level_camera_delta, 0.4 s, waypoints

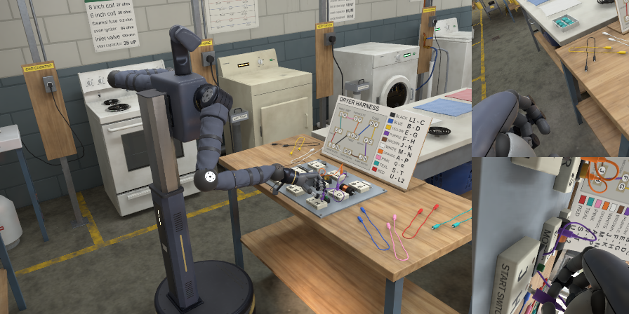R 297 814 1486, 65 45 -61, 66 6 75, 0, tips 19 35 106, 19 56 108, 7 46 61, -10 44 55, -23 42 50. L -282 593 2293, 14 94 -31, -91 0 -42, 13, tips 17 -27 106, 18 -67 108, 6 -44 74, -10 -40 66, -21 -39 60. Base. Camera 865, -3 38 92, 100 8 0

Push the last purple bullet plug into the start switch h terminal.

R501506500500500500499t501510495i502489494m500500500r500499501l500500500 L500500500t500500500i500500500m500500500r500500499l501500500
